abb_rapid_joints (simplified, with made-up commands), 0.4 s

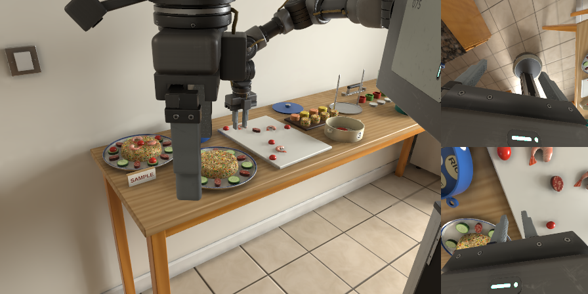R joints 79 63 -109 87 -61 -3 -9, 459 -521 77, 1 0 -100, -84 -53 -1, 29. L joints 139 38 -135 98 -75 35 140, 514 369 441, 0 0 -100, 0 -100 0, 110. Torso joints 888. Camera 477 669 604, 4 -89 -46, -100 -5 1
T_ROB_R: MoveAbsJ [79.2,63.1,-108.9,86.6,-60.8,-3.3,-8.8], v10, fine, tool0;
T_ROB_R: g_MoveTo 29.4;
T_ROB_L: MoveAbsJ [139.2,37.9,-134.6,98.5,-74.8,34.9,140.3], v10, fine, tool0;
T_ROB_L: g_MoveTo 110.0;
Set_torso [888.0];

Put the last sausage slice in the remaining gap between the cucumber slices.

T_ROB_R: MoveAbsJ [78.7,71.7,-111.8,86.1,-57.4,-1.2,-34.8], v300, fine, tool0;
T_ROB_L: MoveAbsJ [139.1,37.8,-134.6,98.3,-74.8,34.9,140.1], v10, fine, tool0;
